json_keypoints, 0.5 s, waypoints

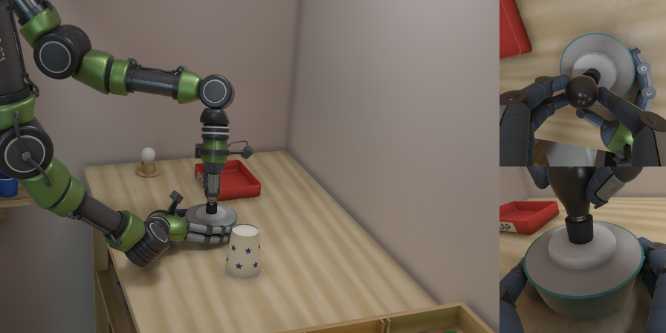R 545 -86 25, 94 27 -22, 28 -96 0, 112, tips 0 -64 145, 12 65 147, -12 65 147. L 555 -86 105, 11 29 -95, -36 -88 -31, 27, tips 0 22 144, 12 -22 146, -12 -21 146. Base. Camera -67 -1469 835, 42 81 -40, 90 -43 6
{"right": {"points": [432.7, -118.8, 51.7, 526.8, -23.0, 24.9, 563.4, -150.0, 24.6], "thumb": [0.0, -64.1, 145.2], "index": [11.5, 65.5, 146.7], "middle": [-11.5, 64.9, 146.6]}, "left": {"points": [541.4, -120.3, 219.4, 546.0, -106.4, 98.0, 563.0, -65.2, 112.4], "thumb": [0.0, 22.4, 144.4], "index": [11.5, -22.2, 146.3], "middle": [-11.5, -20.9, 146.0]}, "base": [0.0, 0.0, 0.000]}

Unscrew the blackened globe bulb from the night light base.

{"right": {"points": [432.8, -119.3, 50.9, 529.1, -30.7, 24.0, 561.3, -143.6, 23.6], "thumb": [0.0, -26.8, 145.5], "index": [11.5, 36.5, 148.8], "middle": [-11.5, 37.6, 148.8]}, "left": {"points": [577.8, -119.3, 221.0, 566.8, -101.6, 101.7, 550.6, -75.4, 111.5], "thumb": [0.0, 16.4, 142.4], "index": [11.5, -15.7, 144.8], "middle": [-11.5, -15.4, 144.5]}, "base": [0.1, 0.0, 0.000]}
